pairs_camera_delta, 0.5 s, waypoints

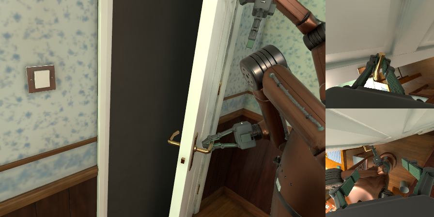R 351 -258 1005, -27 96 11, 27 -3 96, 138. L 175 141 1001, -97 24 10, 25 96 9, 11. Camera 1511, 11 -91 -39

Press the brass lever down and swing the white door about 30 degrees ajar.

R: position x=+0 y=+0 z=+2 rotation rx=+0.0 ry=+0.0 rz=+0.1 | L: position x=+27 y=+0 z=-2 rotation rx=+1.4 ry=-1.1 rz=-1.4 grip=-11
